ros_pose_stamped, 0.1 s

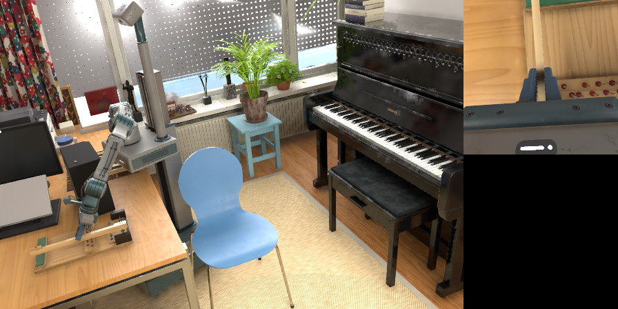R 563 525 94, 50 -17 -85, -31 -95 0, 10. Base. Camera 830 2021 1039, -53 -73 -44, -77 63 -12
pose: {position: {x: 0.5635, y: 0.5252, z: 0.0936}, orientation: {x: 0.949, y: -0.153, z: 0.271, w: 0.044}}
gripper: {position: 0.0105}
base: {forward: 0.0000, left: 0.0000, turn_left: 0.000}

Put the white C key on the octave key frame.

pose: {position: {x: 0.5631, y: 0.5245, z: 0.0934}, orientation: {x: 0.949, y: -0.153, z: 0.271, w: 0.044}}
gripper: {position: 0.0001}
base: {forward: 0.0001, left: 0.0000, turn_left: 0.000}
